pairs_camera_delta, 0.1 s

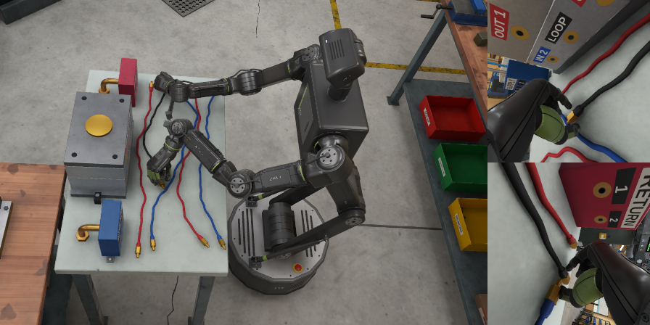R -314 -318 2092, 16 -15 98, -93 -36 9, 17, tips 15 24 124, 15 70 126, 6 43 74, -10 40 66, -21 39 60. L -303 65 1836, 6 81 58, 87 -33 36, 17, tips 15 -24 125, 15 -69 126, 6 -43 75, -10 -40 66, -21 -39 59. Base. Camera 1620, 14 -54 -83

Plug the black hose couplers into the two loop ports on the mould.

R: position x=-3 y=+5 z=-4 grip=-1 thumb thumb_x=+0 thumb_y=+0 thumb_z=+0 index index_x=+0 index_y=+0 index_z=+0 middle middle_x=+0 middle_y=+0 middle_z=+0 ring ring_x=+0 ring_y=+0 ring_z=+0 little little_x=+0 little_y=+0 little_z=+0 | L: position x=-1 y=+2 z=+4 thumb thumb_x=+0 thumb_y=+0 thumb_z=+1 index index_x=+0 index_y=-1 index_z=-1 middle middle_x=+0 middle_y=+0 middle_z=+0 ring ring_x=+0 ring_y=+0 ring_z=+1 little little_x=+0 little_y=+0 little_z=+1 | base forward=+0 left=+0 turn_left=+0.0
